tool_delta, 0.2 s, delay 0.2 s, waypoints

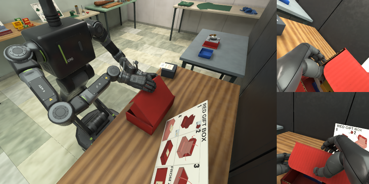R 59 518 562, 60 76 24, 75 -43 -50, 59, tips 16 9 124, 21 83 126, 4 83 126, -13 83 121, -27 85 109. L 127 583 639, 47 23 -85, -87 0 -49, 0, tips 15 -44 122, 20 -59 124, 3 -59 125, -12 -55 121, -28 -57 109. Base. Camera 712, -1 71 70, 100 1 0

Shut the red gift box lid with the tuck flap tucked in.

R488508517504500503501t495500500i500500500m500500500r500500500l500500500 L501500499499500499499t503479489i500511496m501509496r500504498l501501500 B500501500
